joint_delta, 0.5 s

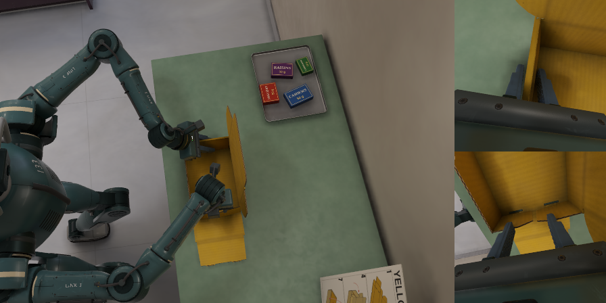R joints 96 8 -88 57 94 -96 -44, 564 -40 876, 0 0 -100, 100 5 0, 55. L joints 106 39 -116 107 55 -66 81, 564 185 831, 63 12 -77, 5 -99 -12, 22. Torso joints 247. Base. Camera 603 -391 2215, 1 37 -93, 100 -7 -2

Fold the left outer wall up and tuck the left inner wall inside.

R500498501495500497496501 L497494505491509484495488 T498
